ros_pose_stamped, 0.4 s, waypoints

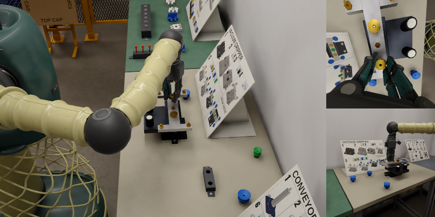R 657 8 146, 0 0 -100, -94 33 0, 25. Camera 728 -1095 1017, -7 76 -65, 100 7 -3
pose: {position: {x: 0.6567, y: 0.0076, z: 0.1458}, orientation: {x: -0.578, y: 0.816, z: 0.000, w: 0.000}}
gripper: {position: 0.0248}

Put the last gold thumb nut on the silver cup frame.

pose: {position: {x: 0.6565, y: 0.0080, z: 0.1370}, orientation: {x: -0.578, y: 0.816, z: 0.001, w: 0.000}}
gripper: {position: 0.0000}
